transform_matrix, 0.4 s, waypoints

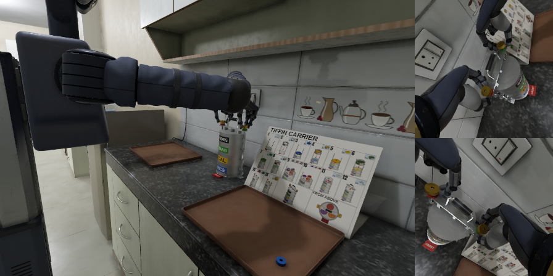R 701 -106 265, -1 -1 -100, 100 8 -1, 27, tips 15 25 124, 24 67 125, 6 68 125, -10 43 56, -22 42 51. L 707 49 267, 0 0 -100, -67 74 0, 27, tips 15 -26 124, 24 -68 125, 6 -68 125, -10 -42 57, -22 -42 52. Base. Camera -26 -743 426, 61 76 -23, 78 -62 4
right matrix: -0.083 0.996 -0.010 0.701 0.997 0.083 -0.007 -0.106 -0.006 -0.011 -1.000 0.265; gripper: 0.027; thumb: 0.015 0.025 0.124; index: 0.024 0.067 0.125; middle: 0.006 0.068 0.125; ring: -0.010 0.043 0.056; little: -0.022 0.042 0.051
left matrix: -0.739 -0.674 0.001 0.707 -0.674 0.739 0.003 0.049 -0.003 0.001 -1.000 0.267; gripper: 0.027; thumb: 0.015 -0.026 0.124; index: 0.024 -0.068 0.125; middle: 0.006 -0.068 0.125; ring: -0.010 -0.042 0.057; little: -0.022 -0.042 0.052
base: 0.000 0.000 0.000

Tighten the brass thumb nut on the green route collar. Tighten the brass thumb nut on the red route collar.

right matrix: -0.722 0.692 -0.007 0.702 0.692 0.722 -0.003 -0.107 0.003 -0.007 -1.000 0.266; thumb: 0.015 0.026 0.124; index: 0.024 0.066 0.125; middle: 0.007 0.067 0.125
left matrix: -0.247 -0.969 -0.001 0.706 -0.969 0.247 0.004 0.050 -0.003 0.002 -1.000 0.266; gripper: 0.028; index: 0.024 -0.067 0.125; ring: -0.010 -0.040 0.062; little: -0.021 -0.040 0.057
base: 0.000 0.000 -0.001
